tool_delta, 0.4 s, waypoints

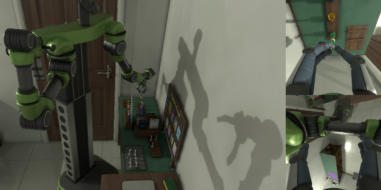R -393 497 909, 1 90 43, 8 42 -90, 126, tips 0 -75 146, 12 74 147, -12 74 147. L 105 1273 1917, 1 100 0, -100 1 0, 6, tips 0 12 146, 12 -10 147, -12 -11 147. Base. Camera 2165, 5 56 82, 100 -9 0

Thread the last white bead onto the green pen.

R500500500500500500500 L502500523500500500496t500499500i500502499m500502499 B500500500
